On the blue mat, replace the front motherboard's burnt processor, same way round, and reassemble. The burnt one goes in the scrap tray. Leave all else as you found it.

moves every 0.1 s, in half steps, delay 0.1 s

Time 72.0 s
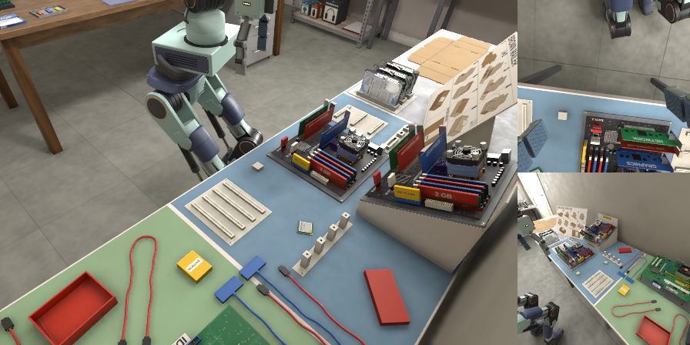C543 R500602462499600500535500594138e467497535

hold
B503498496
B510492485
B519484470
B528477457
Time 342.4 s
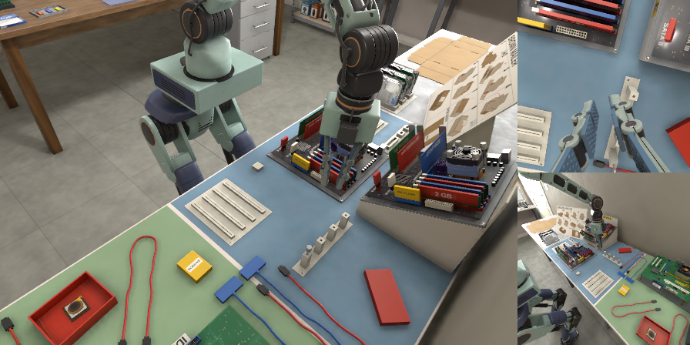C543 R544628381500600501598501481018e510516450

R457500402497418500500
R460502404497420500500
R465512415498424499500
R471524430498434499500
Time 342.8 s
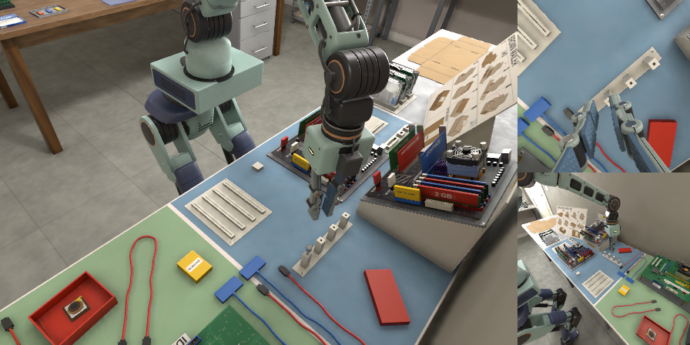C543 R535628360500600500591500541018e504524435

R483530457497454500500
R493530482497470500500
R498518496499486502500
R500506500500496500500
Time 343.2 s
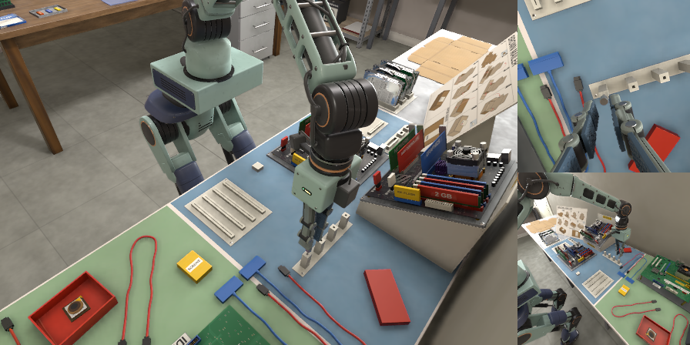C543 R531634350500600500570500572018e501531426

hold
hold
R502512501
R500524503
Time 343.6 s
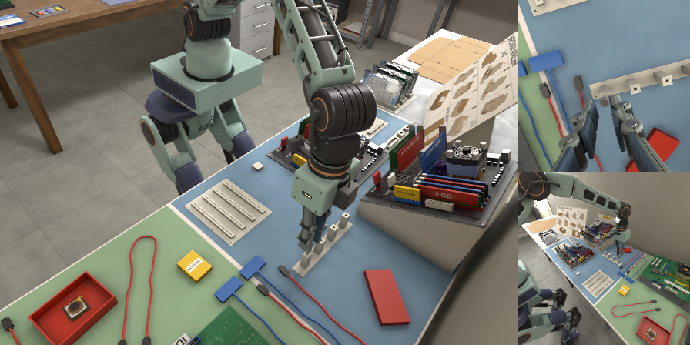C543 R531635350500600500568500573018e501531426

R500526503
R502518501
R500510500
hold
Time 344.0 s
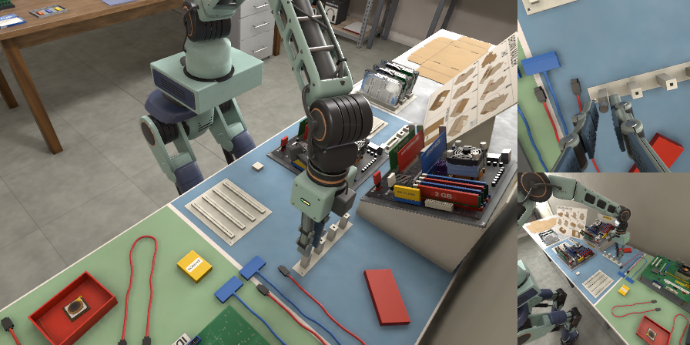C543 R531639350500600500568500573018e502533425

hold
R500500500500500500482
hold
hold
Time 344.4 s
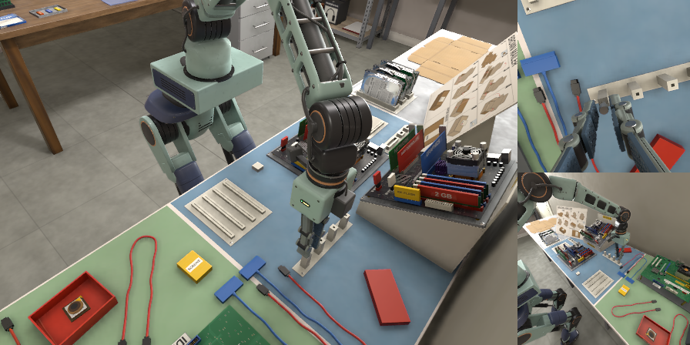C543 R531640350500600500568500573015e502533425

hold
hold
hold
hold
